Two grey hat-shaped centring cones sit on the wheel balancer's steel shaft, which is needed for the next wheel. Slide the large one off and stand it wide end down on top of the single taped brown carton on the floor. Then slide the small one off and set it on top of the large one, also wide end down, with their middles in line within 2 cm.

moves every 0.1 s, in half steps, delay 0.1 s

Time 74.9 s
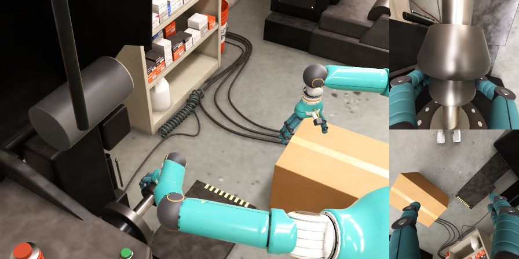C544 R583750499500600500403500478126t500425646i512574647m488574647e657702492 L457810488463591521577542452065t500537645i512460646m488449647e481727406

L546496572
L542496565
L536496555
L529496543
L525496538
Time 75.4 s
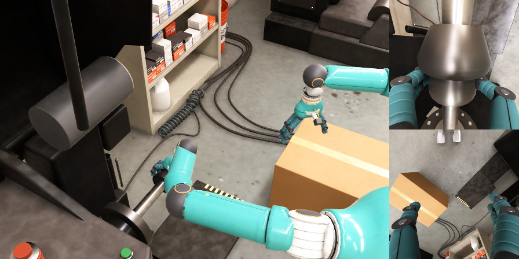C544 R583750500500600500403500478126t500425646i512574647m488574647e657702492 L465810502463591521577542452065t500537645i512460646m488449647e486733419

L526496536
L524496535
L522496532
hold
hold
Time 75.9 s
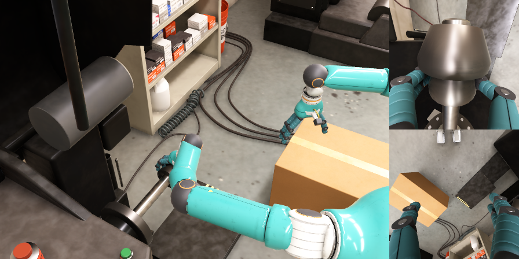C544 R583750499500600500403500478126t500425646i512574647m488574647e657702492 L469810508463591521577542452065t500536645i512460646m488449647e489735424

L507496508
hold
R500500500t500504500i500496500m500496500 Lt500481496i500516498m500514500
R492498502506494501500t500512500i500488500m500488500 L504498505t500494499i500505500m500505500
R481494501513486500500t500510500i500493500m500493500 L502500501t500501500i500499500m500499500
R471492503519480499500t500506502i500496501m500496501 L502500501501500498500t500502500i500498500m500498500
R464490504523476499500t500498499i500499499m500499499 Lt500503500i500497500m500497500
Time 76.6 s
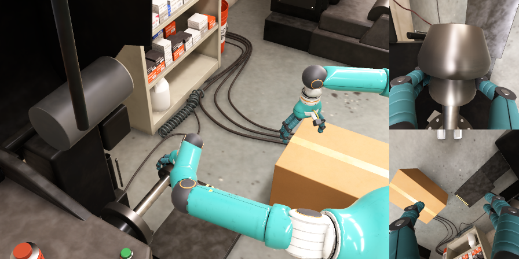C544 R581750500500600504404501473112t500435646i512564647m488564647e655701491 L470810509464591522577542452068t500538645i512459647m488448647e489736425

R462490503526474498500t500500499i500497499m500497499 Lt500504500i500496500m500496500
R462488503526474498500t500501499 Lt500517500i500488500m500488500
R461488504526474498500t500504501i500497501m500497501 Lt500525500i500481500m500485501
R461490504527474501500t500514502i500490502m500490502 Lt500520500m500488500
R461490504527474501500t500501500i500498500m500498500 Lm500494499
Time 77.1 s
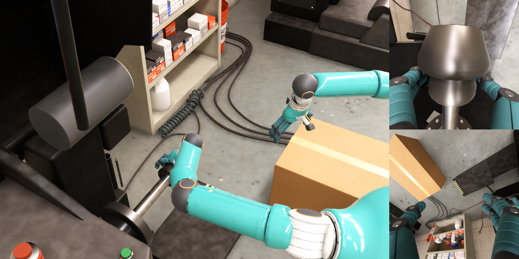C544 R570746502497595530414513450106t500437646i512561647m488561647e645697487 L470810509464591522577542452104t500559646i512443647m488433648e489736425

R462490503526472498500t500504500i500495500m500495500 L501498498t500504500m500501499
R462490503526472498500t500494498i500505499m500505499 L507480495t500501500i500498500m500503499e495482493
R461490504527474501500 L515460490m500505500e490470488
R463488505527474501500t500496499 L524438485t500499500m500505500
R464490504526472498500 L530422482m500503500
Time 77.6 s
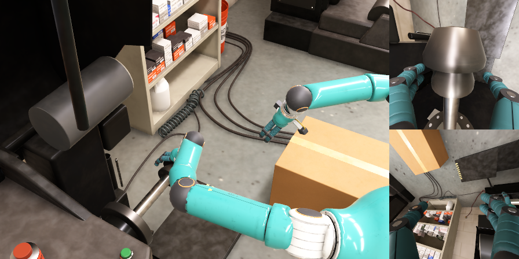C544 R560744503489586549428527436103t500439646i512559647m488559647e641694484 L471805508464591522577542452112t500565646i512437647m488434647e488732423

R464492504525474500500e488488489 L525410486501502503500
R463490505525474500500 L517404493504504505500
R461490504526472498500 L509400500507506508500
R461492504527472501500 L501398507508508511500
R463490505527474501500 L497398510509508509500
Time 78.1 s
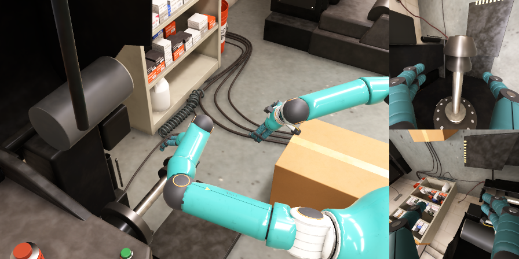C544 R549741505475572564447545428106t500437645i512561647m488561647e637692481 L477780505461588526574547452110t500564646i512437647m488437647e485721417

R465490506526474498500 L496396512509508509500
R464490504525474500500 L495398509508508511500
R463492505525472500500 L497396510510508512500
R463492505525472500500 L497396510510508510500
R465492506527474501500 L494398511510508510500
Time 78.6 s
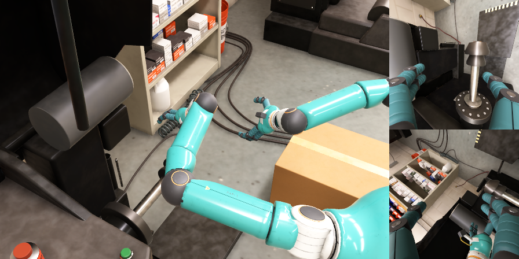C544 R539737507458556572466563431106t500437645i512561647m488561647e635692480 L476752508455581537565558451110t500564646i512437647m488437647e485712414

R465490506528474499500 L494398511510508512500e506468501
R464490508526474498500 L497398510510508512500
R462490507525472500500 L497398510510508512500
R462492507525472500500 L497398510510508512500
R464490508525472500500e497504501 L497398510510508510500
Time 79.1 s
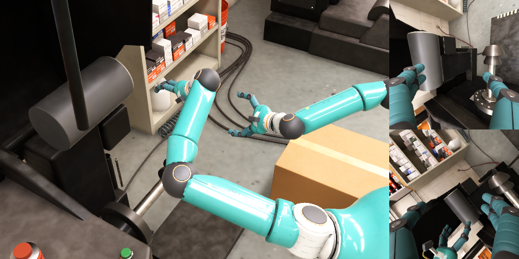C544 R528734509440538570483580442106t500437645i512561647m488561647e634694480 L475723511450572548554569452110t500564646i512437647m488437647e486705415

R464492508525474500500 L497398510510508510500
R463490505525474500500 L496398512510508512500
R464492508528472499500 L496398512510508512500
R465490511528472499500 L497398510510508510500
R464490508525474500500 L497400510510508510500
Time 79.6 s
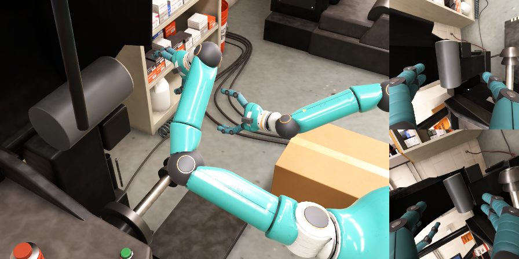C544 R516731511422521559498593464106t500437645i512561647m488561647e633698481 L474691515448561560542579455110t500564646i512437647m488437647e491696420

R462488507525474500500 L495402509510506512500
R462490507525472500500 L497412510508506511500
R464490508525472500500 L498434508507506508500
R466490509523476499500 L498458504
R474492507518482500500 L497480501504500502500
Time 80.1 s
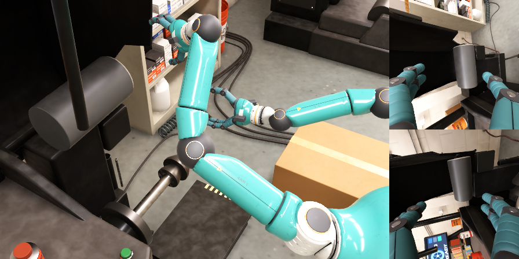C544 R506728513410511542505599485106t500437645i512561647m488561647e631704481 L473669517447553566533585459110t500564646i512437647m488437647e496690425

R483496502513486500500 L499494502
R494498503
hold
hold
hold
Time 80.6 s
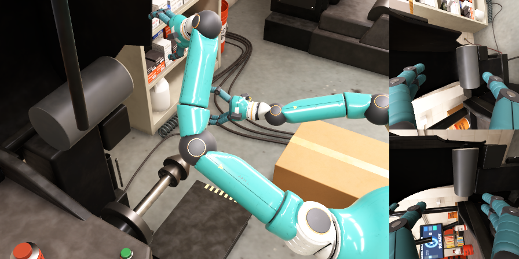C544 R502727513406507534506600496106t500437645i512561647m488561647e629709481 L473666518446551567532586460110t500564646i512437647m488437647e497689426

R500502500 L500502500
R499510502e499508502 L500510500e498506499
R500518500e498516504 L499518502e497516501
R500526500e500524504 L499526502e498526504
R499528502e501530507 L499532502e497532505
R500538500e501538507 L499538502e497540505
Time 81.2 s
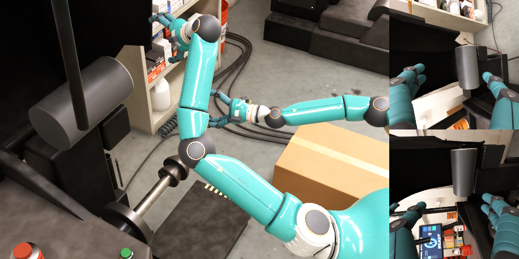C544 R502732514406507534506600496106t500437645i512561647m488561647e629715482 L473671518446551567532586460110t500564646i512437647m488437647e496694426

R500540500e502540510 L500540500e495544504
R500550500498500499500e502548510 L500548500497502501500e494550503
R499552502e502552510 L500554500e490550502
R500550500e502550510 L500552500500500500500e491548500
R500544500e502542510 L500542500e494544503
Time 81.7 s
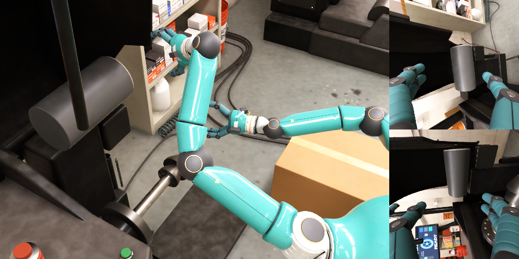C544 R502746514406508534507600495106t500437645i512561647m488561647e630728485 L473685518447552567531586459110t500564646i512437647m488437647e494708426

R500538500e500538509 L500538500e495542504
R500540500e500540509 L499540502e495542504
R500540500e500540509 L499540502e496542507
R499540502e500540509 L500540500e495542504
R499542502e501542512 L500544500e494546503
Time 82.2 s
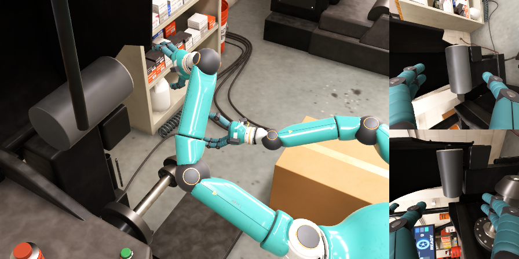C544 R502757514406508534507600495106t500437645i512561647m488561647e630739488 L473696519447552567531586459110t500564646i512437647m488437647e492720428

R500544500e501544512 L499546502e494548506
R500542500e502542513 L499542502e495546509
R500544500e501542512 L500542500e495546509
R500542500e501542512 L500542500e495546509
R500540500e501540512 L499540502e495546509
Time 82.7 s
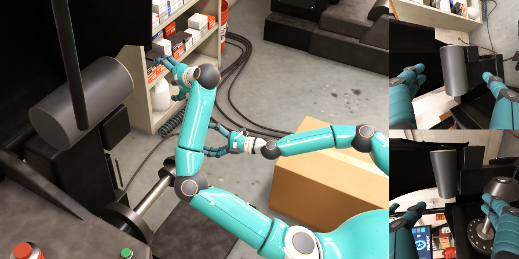C544 R502769514406508534507600495106t500437645i512561647m488561647e630751491 L473708519447552567531586459110t500564646i512437647m488437647e491733429

R501538503e501538512 L500538500e495542509
R500534500e501536512 L500534500e498540508
R500538500e500540513 L500538500e497544510
R499542502e501544514 L500544500e496550512
R500542500e501544516 L499544502e496550512
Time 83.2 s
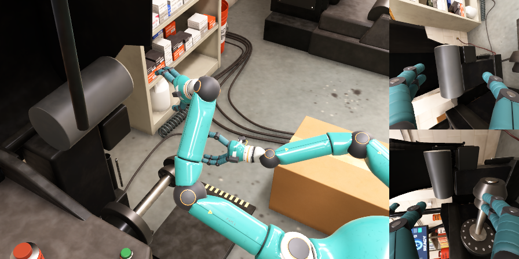C544 R502779514406508534507600495106t500437645i512561647m488561647e630760494 L472718519447552567531586459110t500564646i512437647m488437647e490743431

R500544500e501546516 L500546500e494552511
R500544500e501546516 L501542498e495550513
R500542500e499546515 L498542499e495550513
R500538500e500542513 L498540499e496546512
R500536500e500538513 L501536498e496542512
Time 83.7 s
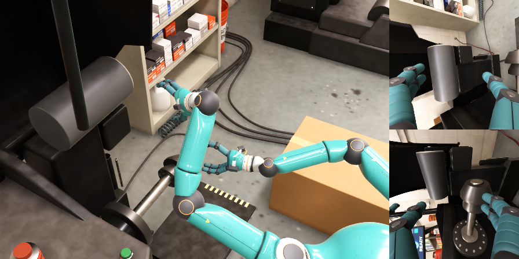C544 R502791514406508534507600495106t500437645i512561647m488561647e630772498 L472730519447552567531586459110t500564646i512437647m488437647e488757434

R500534500e500538513 L501534498e497542510
R501538498e500542513 L501536498e497544510
R501538498502500501500e500544513 L501538498e495544509
R501532498e501540512 L501534498e494540506
R499530497e499534511 L499530497e495534504
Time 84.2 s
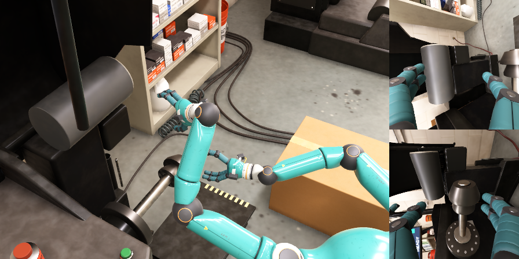C544 R502801514406507534506600496106t500437645i512561647m488561647e630784502 L473740518447551567531586459110t500564646i512437647m488437647e487770437

R500528500e499534511 L499528497e496534507
R500524500e500532509 L501524498e498530508
R501518498e501526507 L501518498e498522504
R501514498e500518504 L501512498e499514502
hold
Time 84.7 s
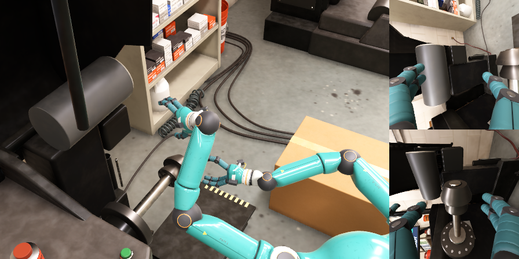C544 R502808514406507534506600496106t500437645i512561647m488561647e630792504 L473747518447551567531586459110t500564646i512437647m488437647e486778439

L500500500502500501500
hold
hold
R496502503
R482504509 L500502500
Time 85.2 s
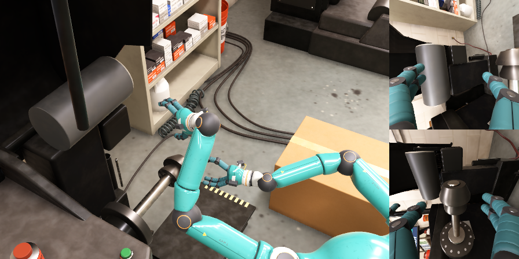C544 R502809514406507534506600496106t500437645i512561647m488561647e630793505 L473747518447551568531586460110t500564646i512437647m488437647e486779438

R467506516
R453506520
R445506523
R443506522
R444506520t500506500i500496500m500496500
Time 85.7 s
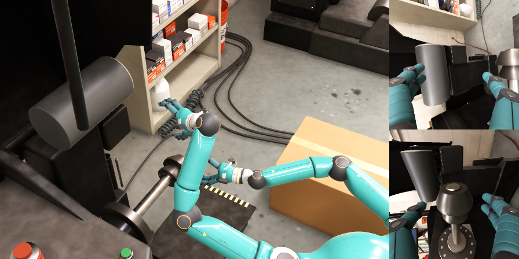C544 R492810518406507534506600496106t500437645i512561647m488561647e621796499 L473748518447551568531586460110t500564646i512437647m488437647e486779438

R452504518t500507500
R461504513i500496500m500496500
R469502511t500502500i500496500m500496500
R476502507t500501500i500496500m500496500
R486500504t500501500
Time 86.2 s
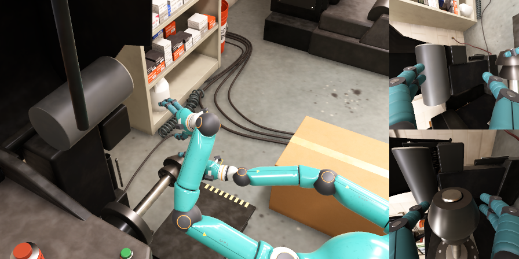C544 R480811523406507534506600496096t500444645i512556647m488556647e608800487 L473748518447551568531586460110t500564646i512437647m488437647e486779438

hold
Rt500507501i500493501m500493501
Rt500503500i500495500m500495500
Rt500503500
Rt500501499i500497499m500497499
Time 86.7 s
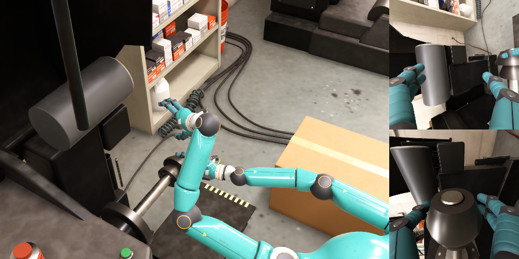C544 R478811523406507534506600496083t500448646i512549647m488549647e605801484 L473748518447551568531586460110t500564646i512437647m488437647e486779438

Rt500502500i500496500m500496500
Rt500503500i500495500m500495500
Rt500504500i500495500m500495500
Rt500501500i500499500m500499500
Rt500511500i500493500m500492500
Rt500521499i500485499m500485499
Rt500527497i500480498m500480498
Rt500525497
Rt500527496i500479497m500478497
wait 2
R505498507
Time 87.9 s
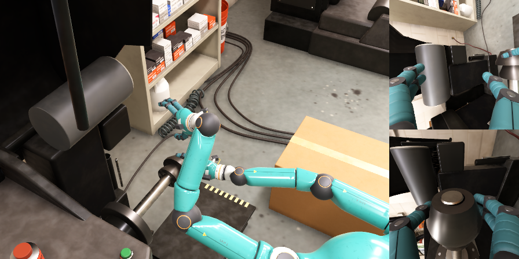C544 R478811523406507534506600496075t500452646i512544647m488545646e605801484 L473748518447551568531586460110t500564646i512437647m488437647e486779438

R510494515
R519492528
R526490541
R528490549
R532492551
